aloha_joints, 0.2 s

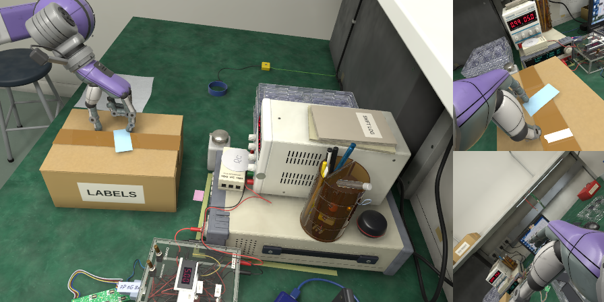R joints 64 20 9 130 -102 72 -113, 483 -86 1054, -3 100 -7, 99 4 12, 96, tips 15 -12 123, 21 106 124, 4 106 125, -13 107 122. L joints 144 110 -90 140 65 -87 83, 381 422 894, 18 -16 -97, -62 -79 2, 31, tips 15 -16 124, 15 -81 124, 7 -44 75, -10 -40 66. Torso joints 260. Camera 966 211 1385, -53 51 -68, 63 77 8
[2.520, 1.928, -1.578, 2.438, 1.131, -1.521, 1.455, 0.32, 0.015, -0.016, 0.124, 0.015, -0.081, 0.124, 0.007, -0.044, 0.075, -0.010, -0.040, 0.066, 1.123, 0.353, 0.164, 2.269, -1.781, 1.257, -1.968, 1.00, 0.015, -0.012, 0.123, 0.021, 0.106, 0.124, 0.004, 0.106, 0.125, -0.013, 0.107, 0.122, 0.260]

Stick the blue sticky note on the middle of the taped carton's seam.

[2.519, 1.928, -1.575, 2.447, 1.134, -1.526, 1.462, 0.40, 0.015, -0.012, 0.124, 0.015, -0.086, 0.125, 0.007, -0.043, 0.075, -0.010, -0.041, 0.067, 1.123, 0.353, 0.164, 2.268, -1.781, 1.257, -1.968, 1.00, 0.015, -0.012, 0.123, 0.021, 0.106, 0.124, 0.004, 0.106, 0.125, -0.013, 0.107, 0.122, 0.260]
